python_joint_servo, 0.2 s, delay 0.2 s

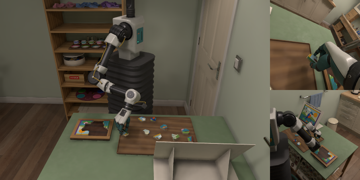R joints -16 37 102 -2 -91 102, 284 -521 79, 0 -2 -100, -6 -100 2, 16, tips 15 25 124, 15 68 126, 7 44 67, -10 42 59, -22 41 54. Torso joints 446. Base. Camera 887 -1296 898, -49 73 -48, 83 55 -1
arm.servo_j([-0.276, 0.642, 1.772, -0.037, -1.589, 1.779])
arm.gripper.move(0.016)
arm.move_thumb(0.015, 0.025, 0.124)
arm.move_index(0.015, 0.068, 0.126)
arm.move_middle(0.007, 0.044, 0.067)
arm.move_ring(-0.010, 0.042, 0.059)
arm.move_little(-0.022, 0.041, 0.054)
torso.move(0.446)
base.move(0.000, 0.000, 0.000)

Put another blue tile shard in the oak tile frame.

arm.servo_j([-0.375, 0.724, 1.810, 0.108, -1.728, 2.107])
arm.gripper.move(0.001)
arm.move_thumb(0.015, 0.031, 0.123)
arm.move_index(0.016, 0.063, 0.125)
arm.move_ring(-0.010, 0.041, 0.060)
arm.move_little(-0.021, 0.041, 0.054)
